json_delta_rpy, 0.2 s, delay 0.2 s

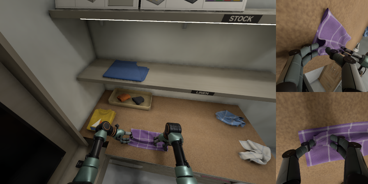R 439 -159 821, 3 16 -99, 17 97 17, 41, tips 0 -29 144, 12 29 147, -12 30 147. L 473 60 833, 5 -67 -74, 23 -72 66, 17, tips 0 18 145, 12 -16 146, -12 -17 146. Base. Head 0 42. Camera 135 2 1604, 74 0 -67, 0 -100 0

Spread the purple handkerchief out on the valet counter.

{"right": {"position": {"x": -0.3, "y": -2.5, "z": 0.1}, "rotation": {"roll": -0.6, "pitch": 0.0, "yaw": 0.0}, "grip": 0.39, "thumb": {"thumb_x": 0.0, "thumb_y": 5.9, "thumb_z": -0.5}, "index": {"index_x": 0.0, "index_y": -2.0, "index_z": -0.3}, "middle": {"middle_x": 0.0, "middle_y": -1.7, "middle_z": -0.5}}, "left": {"position": {"x": 1.4, "y": 6.5, "z": 0.8}, "grip": 0.04, "thumb": {"thumb_x": 0.0, "thumb_y": 6.0, "thumb_z": 2.4}, "index": {"index_x": 0.0, "index_y": -4.8, "index_z": 1.6}, "middle": {"middle_x": 0.0, "middle_y": -4.6, "middle_z": 1.5}}}
